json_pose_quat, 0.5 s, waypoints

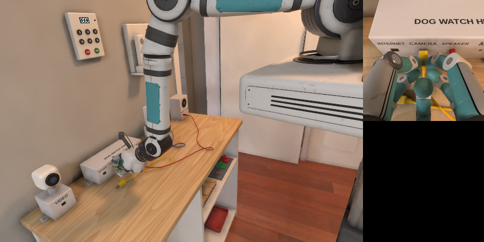R 635 282 43, 78 22 -59, -30 -69 -66, 19, tips 0 -18 146, 17 -5 146, 8 11 147, 13 -17 94, -13 -4 146. Base. Camera -38 570 512, 67 -63 -39, -71 -70 -9
{"arm": {"position": [0.635, 0.282, 0.043], "rotation": [0.259, -0.840, 0.296, -0.373], "gripper": 0.019, "thumb": [0.000, -0.018, 0.146], "index": [0.017, -0.005, 0.146], "middle": [0.008, 0.011, 0.147], "ring": [0.013, -0.017, 0.094], "little": [-0.013, -0.004, 0.146]}, "base": [0.000, 0.000, 0.000]}

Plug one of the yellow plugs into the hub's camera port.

{"arm": {"position": [0.634, 0.282, 0.044], "rotation": [0.261, -0.840, 0.299, -0.371], "gripper": 0.013, "middle": [-0.004, -0.003, 0.141], "ring": [0.013, -0.017, 0.093], "little": [0.002, 0.002, 0.142]}}
